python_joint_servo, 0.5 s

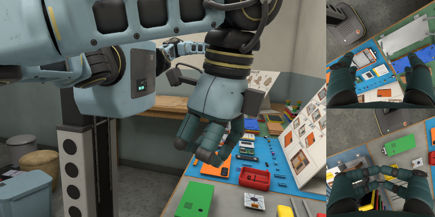R joints 114 83 -101 115 107 -104 -36, 367 -349 174, -14 9 -99, 34 94 4, 0, tips 19 -7 108, 19 6 108, -19 12 110, -19 -11 110. L joints 33 107 -26 130 106 -87 -89, 331 369 154, 0 0 -100, 50 87 0, 112, tips 19 66 131, 19 -66 131, -19 -66 131, -19 66 131. Torso joints 627. Base. Camera 402 -662 321, -31 93 -21, 95 32 1
right.servo_j([1.994, 1.445, -1.770, 2.001, 1.868, -1.818, -0.629])
right.gripper.move(0.000)
right.move_thumb(0.019, -0.007, 0.108)
right.move_index(0.019, 0.006, 0.108)
right.move_middle(-0.019, 0.012, 0.110)
right.move_ring(-0.019, -0.011, 0.110)
left.servo_j([0.574, 1.864, -0.458, 2.264, 1.846, -1.516, -1.553])
left.gripper.move(0.112)
left.move_thumb(0.019, 0.066, 0.131)
left.move_index(0.019, -0.066, 0.131)
left.move_middle(-0.019, -0.066, 0.131)
left.move_ring(-0.019, 0.066, 0.131)
torso.move(0.627)
base.move(0.000, 0.000, 0.000)

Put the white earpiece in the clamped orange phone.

right.servo_j([1.977, 0.993, -1.757, 2.117, 2.023, -1.643, -0.655])
right.move_thumb(0.019, -0.007, 0.107)
right.move_index(0.019, 0.005, 0.107)
right.move_middle(-0.019, 0.006, 0.106)
right.move_ring(-0.019, -0.005, 0.106)
left.servo_j([0.576, 1.866, -0.458, 2.264, 1.849, -1.516, -1.554])
